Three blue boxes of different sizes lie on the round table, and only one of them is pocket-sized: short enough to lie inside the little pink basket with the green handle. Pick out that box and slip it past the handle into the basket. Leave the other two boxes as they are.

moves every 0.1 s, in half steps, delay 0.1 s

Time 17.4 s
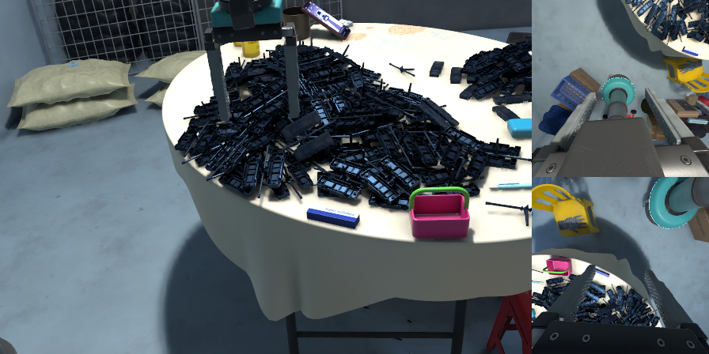C532 R488587421500600499400500510080e509499364 L415546462501600499600499490080e349487448

hold
R500504500 L500504500
R500514500e500514500 L500514500e500514500
R500528500e500524503 L500528500e500528500
R500540500e499548496 L500540500e500540500
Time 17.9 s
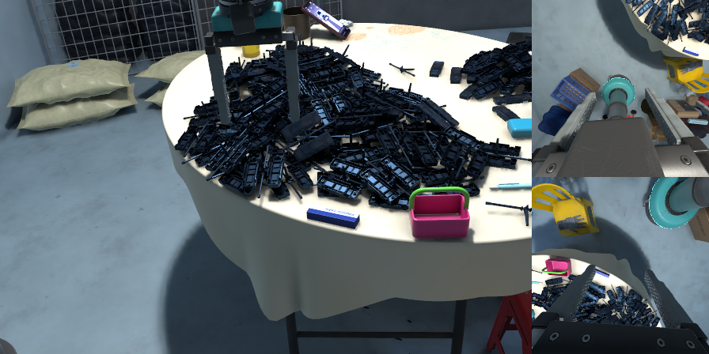C532 R488592421500600499400500510080e509502364 L415551462501600499600499490080e349490448

R500548503e496570490 L500548500e500544500
R500546500e497560494 L500546500e500542500
R500544500e499548499 L500544500e500542500
R500538500e501538501 L500538500e500538500
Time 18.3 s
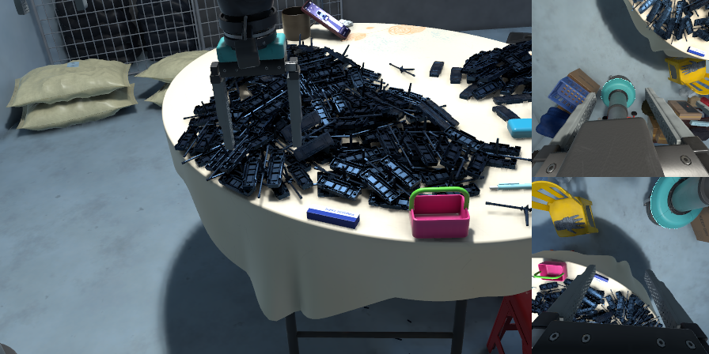C532 R488601421500600499400500509080e508514363 L415560462501600500600499490080e349499448

R500542500e500542500 L500542500e500542500
R500542500e501542501 L500542500e500542500
R500544500e500544500 L500544500e500544500
R500544500e500544500 L500544500e500544500
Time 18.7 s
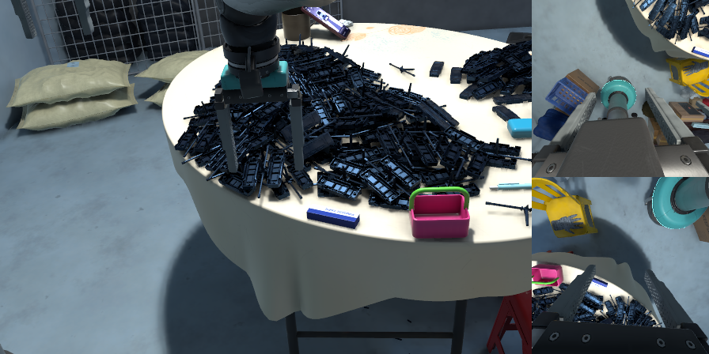C532 R488611421500600499400500509080e508524363 L415570462501600499600499490080e349508448

R500542500e501540501 L500542500e500544500
R500544500e500542503 L500544500e500544500
R499544501e500542500 L500542500e500544500
R499536501e501534501 L500536500e500538500
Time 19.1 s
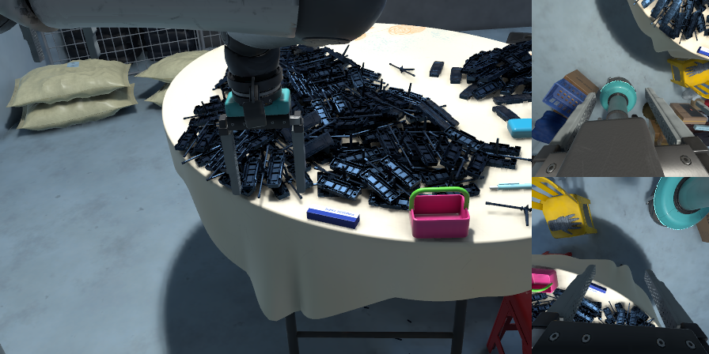C532 R487619421500600499400500509080e508533363 L415578462501600499600499490080e349518448

R501524501e504504510 L500524500e500530500
R500510500e504492510
Re501498501
hold
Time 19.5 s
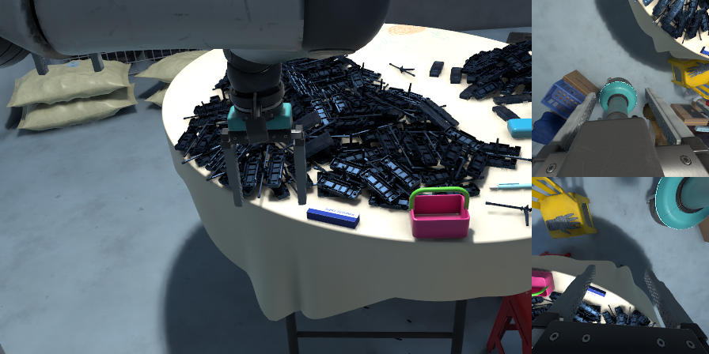C532 R488622421500600499400500510080e509534364 L415581462501600499600499490080e349522448

hold
hold
R509504508500496497460
R509506520499488496460e486584489
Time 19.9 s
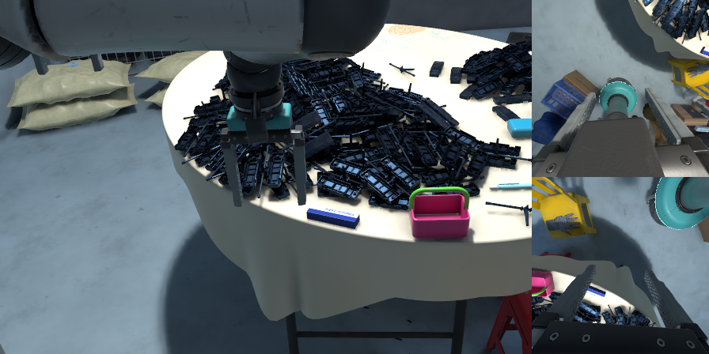C532 R489623422501600499400501507076e508536363 L415581462501600499600499490080e349522448

R505508527496484496460e482592502
R505510527496486496467e483568514
R509510531496480493500
R516514544491466489500
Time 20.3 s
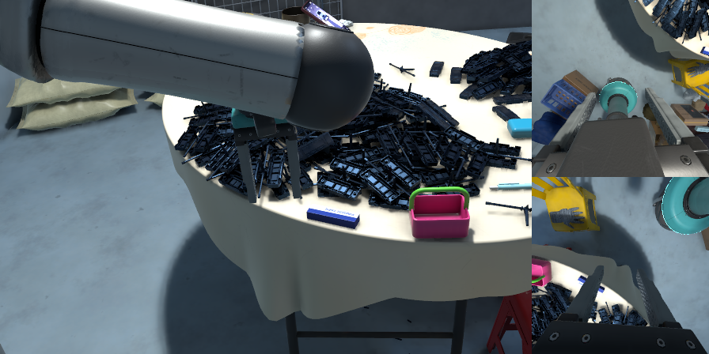C532 R490624428504600496400504496044e505553366 L415581462501600500600499490080e349522448

R519518558487454485500
R518518559486448483500
R519518555484448485500
R520518551483448486500
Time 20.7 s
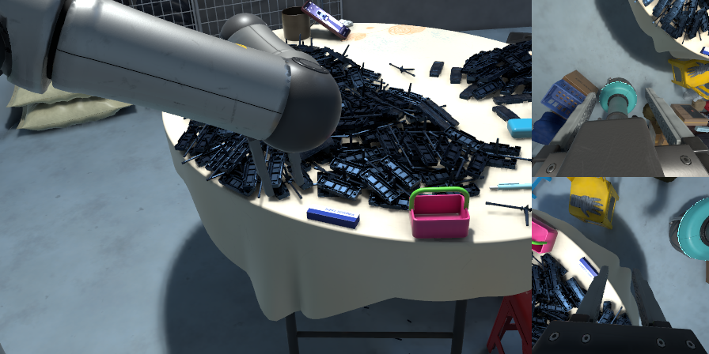C532 R494628440517598490409512459038e498564380 L415581462501600500600499490080e349522448

R519520549481450488500
R518522551479450488500
R520528551477450489500
R522536552476450490500
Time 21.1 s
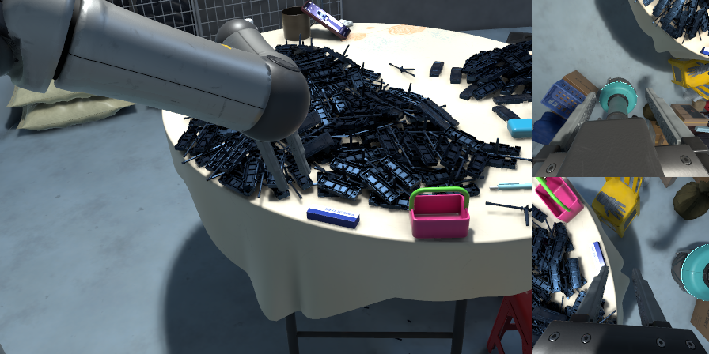C532 R498633451530594483432509428038e490567395 L415581462501600500600499490080e349522448

R523544545477454492500
R522550535482464493500
R520552520489476494500
R513546507
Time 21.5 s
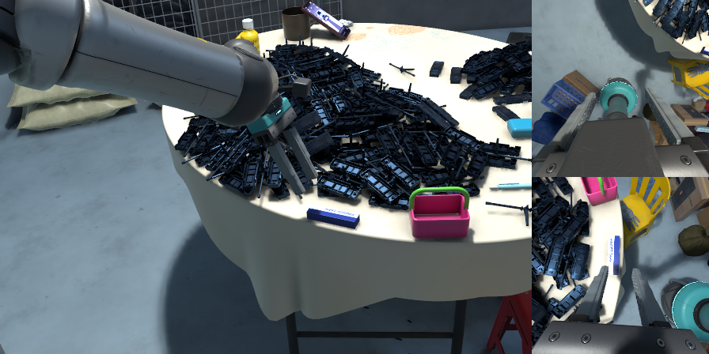C532 R503643458540589479454500411038e481569407 L415581462501600500600499490080e349522448

R508534500500498500500
R503518497500500500500
hold
hold
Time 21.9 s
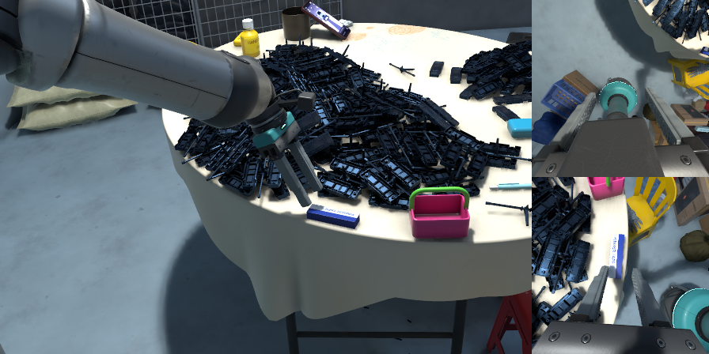C532 R504648458540589479455500411038e479570408 L415581462501600500600499490080e349522448

hold
R504518507
R509534514500498500500
R506534511
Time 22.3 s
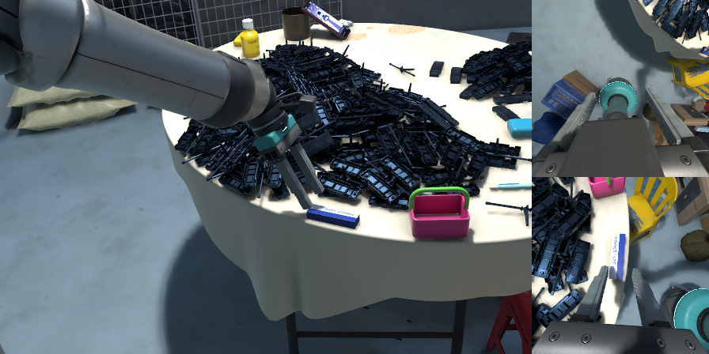C532 R505652460540589479455499411038e475571411 L415581462501600499600499490080e349522448

R503524503
R501512499
hold
hold
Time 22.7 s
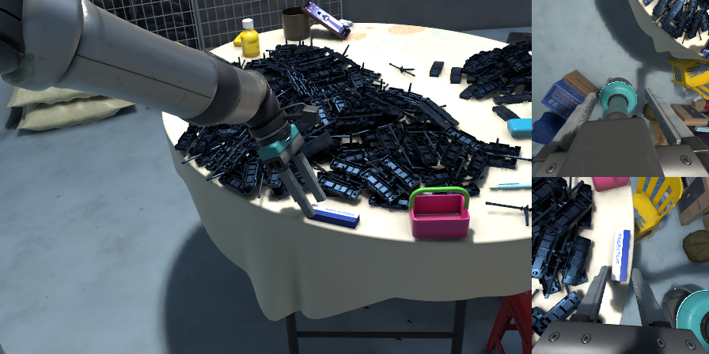C532 R505654460541589480455500410038e473571412 L415581462501600499600499490080e349522448

R500500500501500499482
R500502500
hold
hold
hold
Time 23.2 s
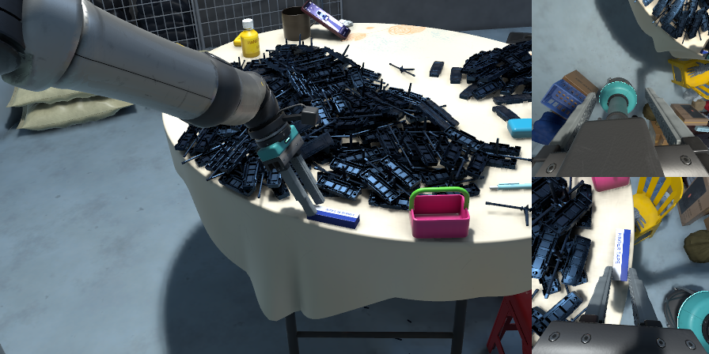C532 R505655460541589480455500410025e473571412 L415581462501600499600499490080e349522448

R501500501500500500492
hold
hold
R500500500500500500504
R500496500
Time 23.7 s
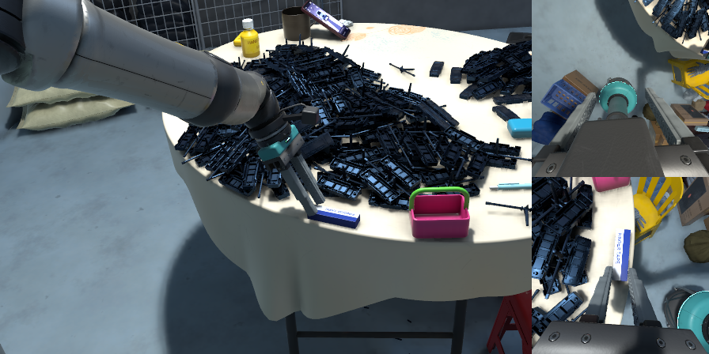C532 R506654460541589480455500410025e473571412 L415581462501600499600499490080e349522448

R500474500500500503500
R501450499499496504500
R510430490499482513500
R517422477497466523500
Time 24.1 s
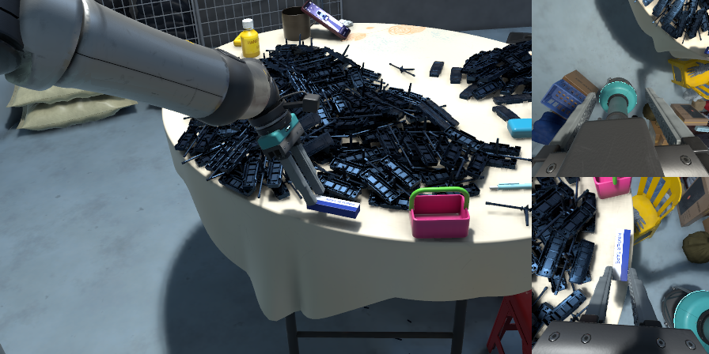C532 R506645460538591482461498408025e481569407 L415581462501600499600499490080e349522448

R529434461498456528500
R538454453499452530500
R543472447502450530500
R545484443503450528500
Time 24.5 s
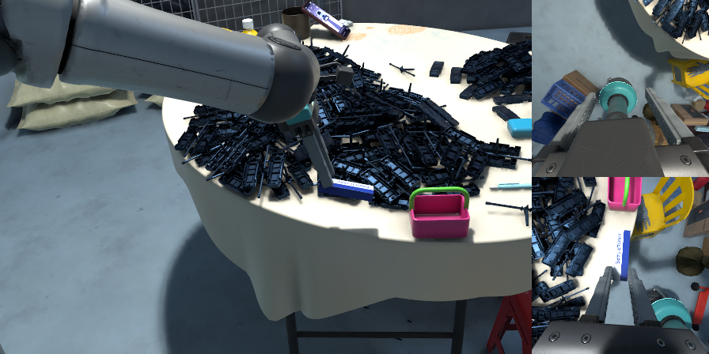C532 R513634450523597492495493400025e497560389 L415581462501600499600499490080e349522448

R545488443505454524500
R545490446507460518500
R538490456507472513500
R529492467503482508500
